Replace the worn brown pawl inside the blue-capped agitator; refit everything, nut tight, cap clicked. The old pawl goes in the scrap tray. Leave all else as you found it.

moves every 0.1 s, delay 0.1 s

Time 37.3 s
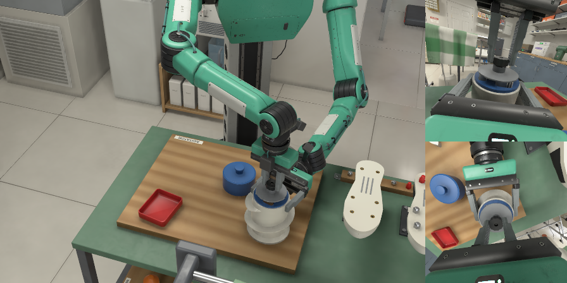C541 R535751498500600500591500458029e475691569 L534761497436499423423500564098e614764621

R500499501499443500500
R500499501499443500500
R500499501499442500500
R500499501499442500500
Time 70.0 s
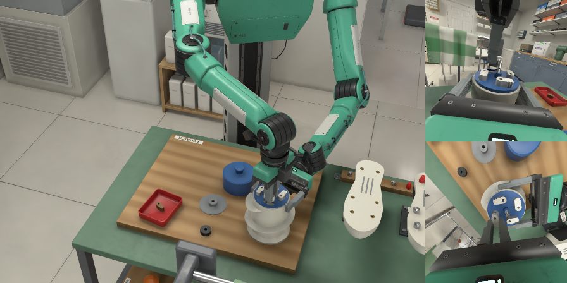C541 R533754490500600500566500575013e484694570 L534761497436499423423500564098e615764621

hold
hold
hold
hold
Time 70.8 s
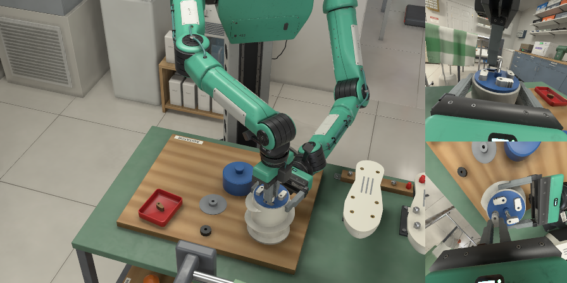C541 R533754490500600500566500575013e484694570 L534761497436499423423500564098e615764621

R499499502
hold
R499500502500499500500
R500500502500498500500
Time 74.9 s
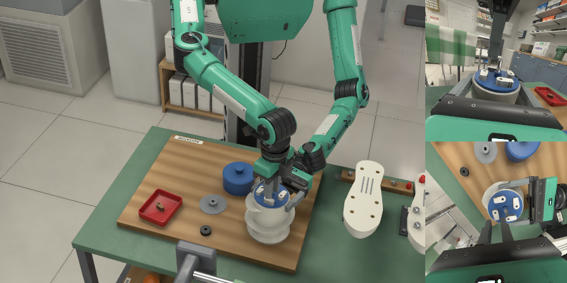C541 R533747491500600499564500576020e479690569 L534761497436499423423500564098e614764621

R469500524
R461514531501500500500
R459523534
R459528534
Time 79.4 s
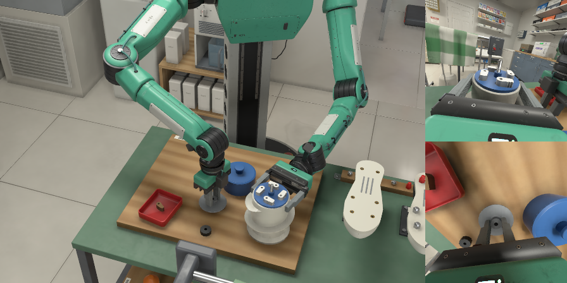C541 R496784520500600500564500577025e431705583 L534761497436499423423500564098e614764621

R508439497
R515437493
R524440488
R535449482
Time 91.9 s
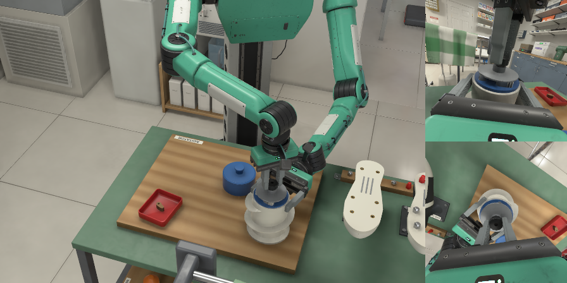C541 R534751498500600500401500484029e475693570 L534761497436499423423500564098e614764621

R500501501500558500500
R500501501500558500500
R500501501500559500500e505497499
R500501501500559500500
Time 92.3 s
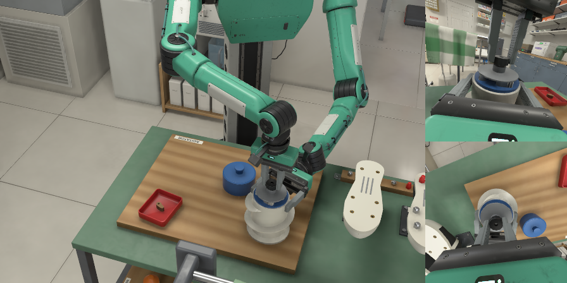C541 R535751498500600500417500555029e475693570 L534761497436499423423500564098e614764621

R500501501500558500500
R500501501501558500500
R500501501501559500500
R500501501500558500500
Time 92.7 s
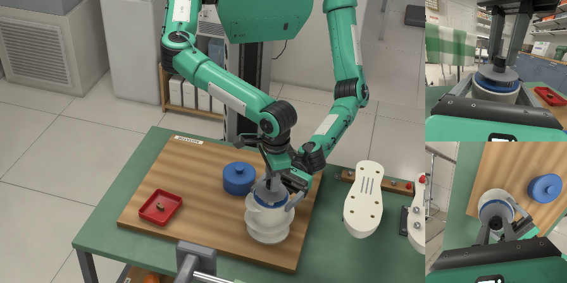C541 R535751498500600500499500600029e475691569 L534761497436499423423500564098e614764621

R500501501500558500500
R500501501500558499500
R500501501500558499500
R500501501500559499500
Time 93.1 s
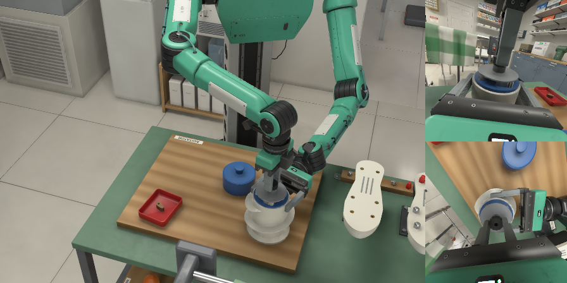C541 R535751498499600500575501566029e475691570 L534761497436499423423500564098e614764621

R500501501500559499500
R500501501500559499500
R500501501500558499500
R500501501500558499500
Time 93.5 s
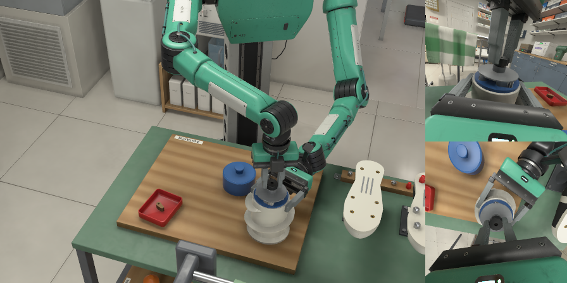C541 R534751498499600500600501495029e475691569 L534761497436499423423500564098e614764621

R500501501500558499500
R500501501500558499500
R500501501500558499500
R500501501500558499500
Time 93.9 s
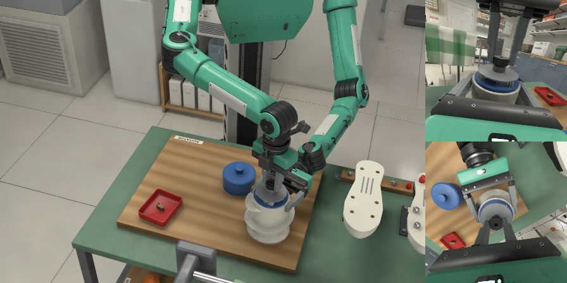C541 R534751498499600500553501415029e475692569 L534761497436499423423500564098e614764621

R500501501500558499500
R500501501500559500500
R500501501500555500500
R500501501500535499500
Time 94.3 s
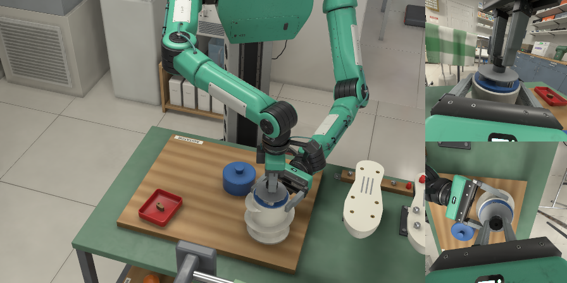C541 R535751498499600500480500402029e475692569 L534761497436499423423500564098e614764621

hold
hold
hold
R500501501500500500513
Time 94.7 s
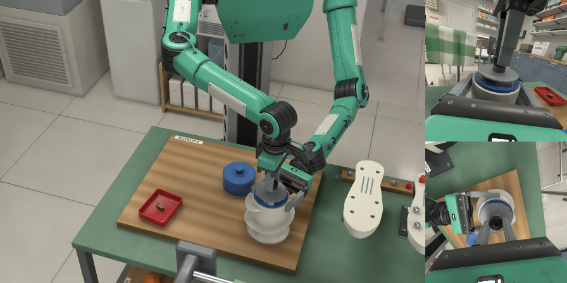C541 R535751498500600500452500412029e475692570 L534761497436499423423500564098e614764621

hold
hold
hold
R500499502500488500500
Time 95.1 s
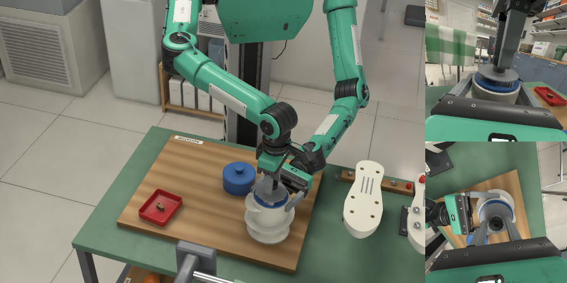C541 R535751498499600500452500412042e475692569 L534761497436499423423500564098e615764621

R500499502499465500500
R500499501499449500500
R499499501500444500500
R500499501500444500500
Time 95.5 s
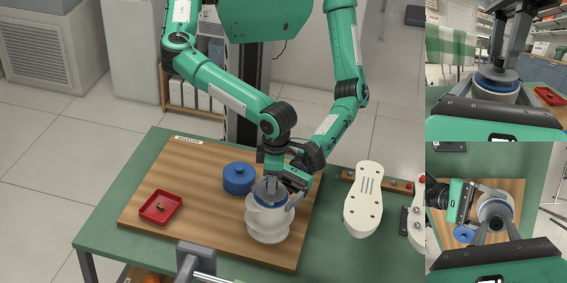C541 R534751498499600500505500400042e475692569 L534761497436499423423500564098e615764621

R501499501500444500500
R500499501500444500500
R500499502500443500500
R500499502499443500500
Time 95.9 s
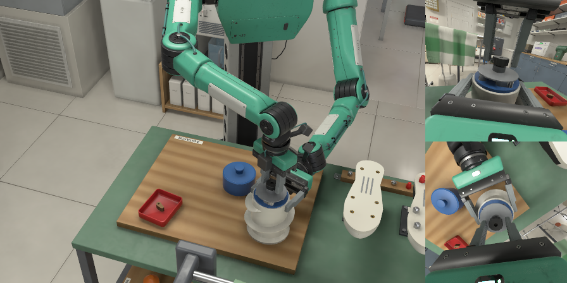C541 R534751498500600500578501437042e475692570 L534761497436499423423500564098e614764621

R500499501499444500500
R500499501500444500500
R500499501500444500500
R500499501500443500500
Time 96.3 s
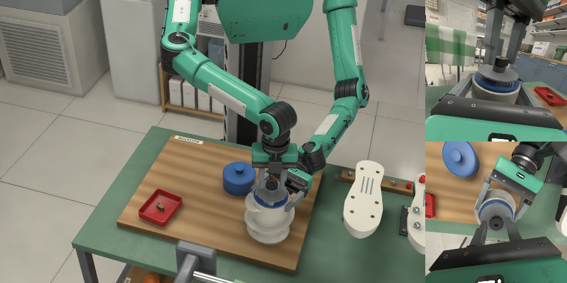C541 R535751498500600500599500516042e475692569 L534761497436499423423500564098e614764621

R500499501500443500500
R500499502499444500500
R500499502499444500500
R499499501500443500500
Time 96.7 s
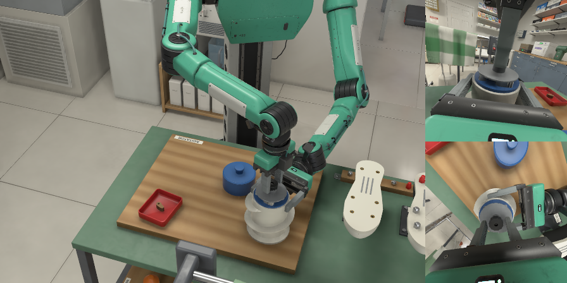C541 R534751498500600500553501585042e474692570 L534761497436499423423500564098e614764621

R500499501500443500500
R500499501500444500500
R500499501500444500500
R500499501500444500500
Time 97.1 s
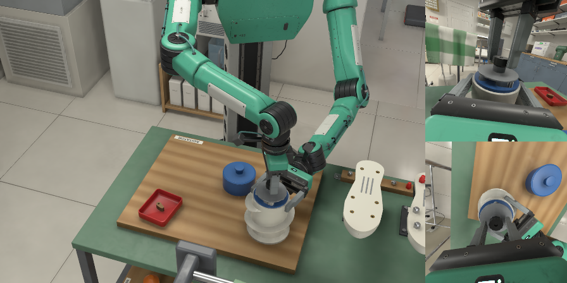C541 R534751498500600500472500596042e475692570 L534761497436499423423500564098e614764621

R500500502500443500500
R500499502500443500500
R500499501499444500500
R500499501499444500500
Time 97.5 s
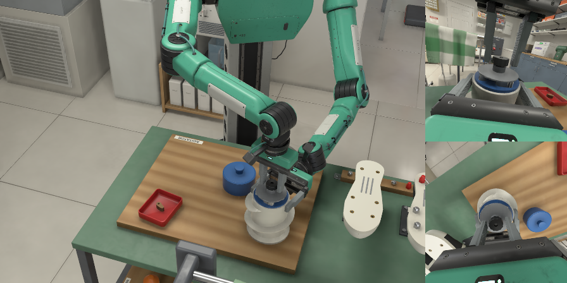C541 R534751498500600500409500542042e475692570 L534761497436499423423500564098e614764621

R500499501500444500500
R500499501500456500500
R500499502500478500500
hold
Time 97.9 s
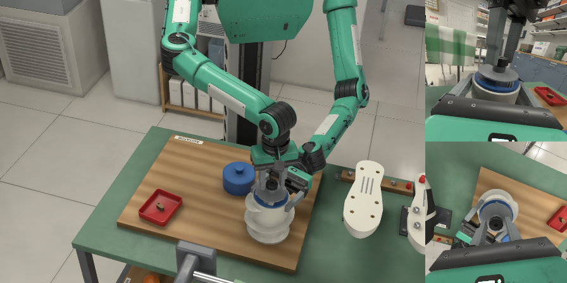C541 R535751498500600500404500474042e475692570 L534761497436499423423500564098e614764621

hold
hold
R500499501500500500460
R500499501500500500460
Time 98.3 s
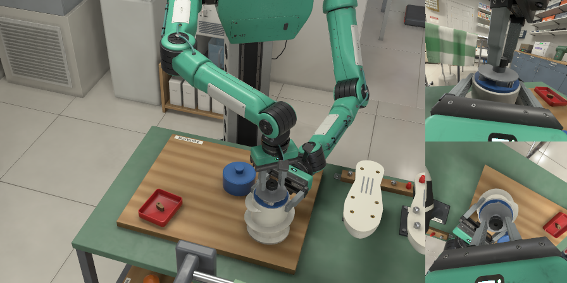C541 R534751498500600500404500472041e475692570 L534761497436499423423500564098e615764621

R500499501500500500468
hold
R500499501500513500500
R500499501500535500500
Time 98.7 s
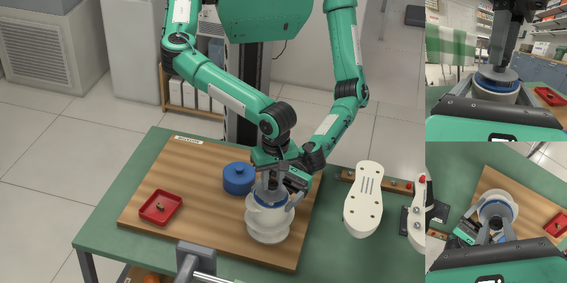C541 R535751498500600500403500474029e475692570 L534761497436499423423500564098e614764621

R500499501500551500500
R500499501500556500500
R500499501500556500500
R500500501500557500500
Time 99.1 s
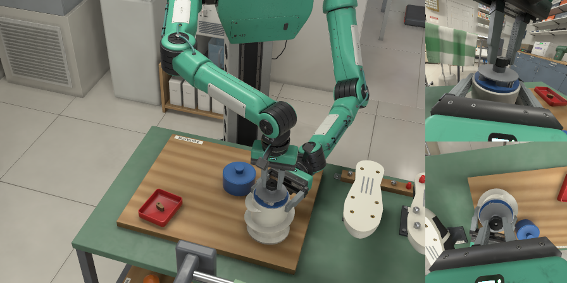C541 R535751498500600500411500546029e475692570 L534761497436499423423500564098e614764621

R499499501500557500500
R499499501500557500500
R499499501500557500500
R499499501501557500500
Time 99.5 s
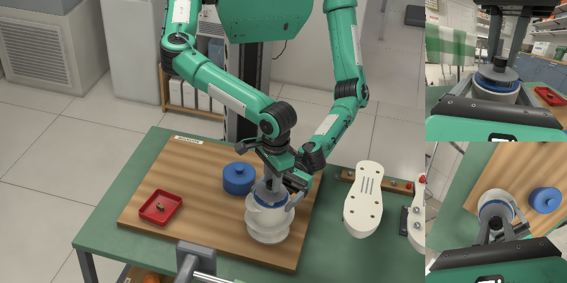C541 R535751498500600499476500597029e474692570 L534761497436499423423500564098e614764621

R500499501501556500500
R500500501500556500500
R499500502500557499500
R499499501500557499500
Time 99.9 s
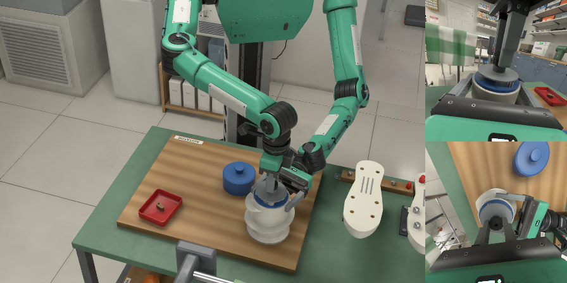C541 R535751498499600499548501588029e475692570 L534761497436499423423500564098e614764621

R500500501500557499500
R500500502500557499500
R500499502500557499500
R500500501500557499500
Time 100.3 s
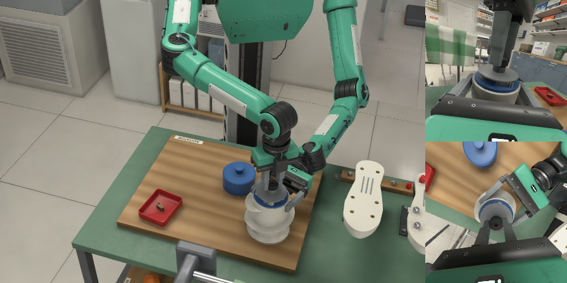C541 R534751498499600500599501511029e475693570 L534761497436499423423500564098e614764621

R500500501500556499500
R500499502500556499500
R500499502500557499500
R500499501500557499500
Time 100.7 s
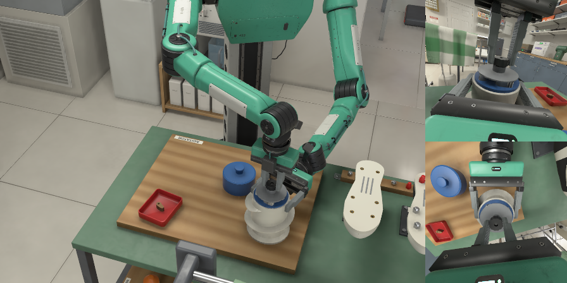C541 R534751498499600500575501433029e475693570 L534761497436499423423500564098e615764621

R500499501500557499500
R500499501499556499500
R500499501499557499500
R500499501500557499500
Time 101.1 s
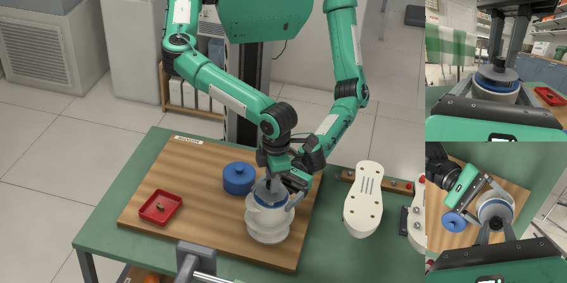C541 R534751498499600500510501401029e475693570 L534761497436499423423500564098e614764621

R500499501500544500500
R500499501499521500500
hold
hold
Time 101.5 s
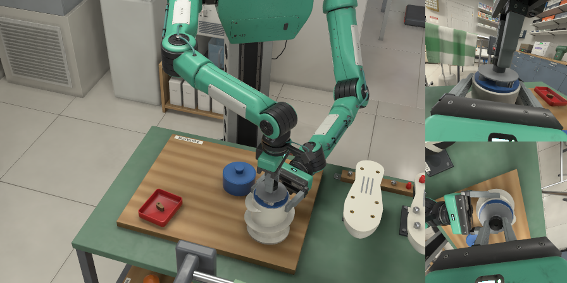C541 R534751498499600500451500413029e475693570 L534761497436499423423500564098e614764621

R500499501500500500513
hold
hold
hold
